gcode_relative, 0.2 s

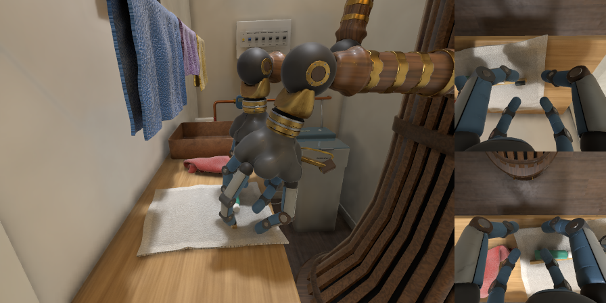R 476 68 908, -1 0 -100, 70 71 -1, 66, tips 0 -43 179, 43 0 179, 0 43 179, -43 0 179. L 513 245 920, 35 -3 -94, -66 70 -27, 65, tips 0 42 179, 42 0 179, 0 -42 179, -42 0 179. Base. Camera 534 632 1202, 3 -93 -36, -100 -2 -3

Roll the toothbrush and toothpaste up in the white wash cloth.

T1 G91 G1 X-1.2 Y-2.4 Z-1.7 A0.3 B0.8 C0.0 S66.8
T2 G91 G1 X-27.4 Y-3.6 Z-6.6 A1.0 B1.2 C0.4 S67.2
T2 M100 (thumb) 0.0 1.6 0.0
T2 M100 (index) 1.4 0.0 0.0
T2 M100 (middle) 0.0 -1.3 0.0
T2 M100 (ring) -1.2 0.0 0.0
